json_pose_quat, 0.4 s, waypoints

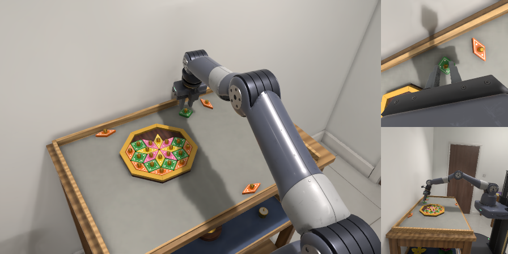R 781 -118 51, 28 -4 -96, -13 -99 0, 25. Base. Camera -41 414 831, 61 -41 -67, -53 -85 4
{"arm": {"position": [0.781, -0.118, 0.051], "rotation": [0.009, 0.988, -0.063, 0.140], "gripper": 0.025}, "base": [0.000, 0.000, 0.000]}

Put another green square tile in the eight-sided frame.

{"arm": {"position": [0.781, -0.118, 0.032], "rotation": [0.009, 0.988, -0.063, 0.139]}}
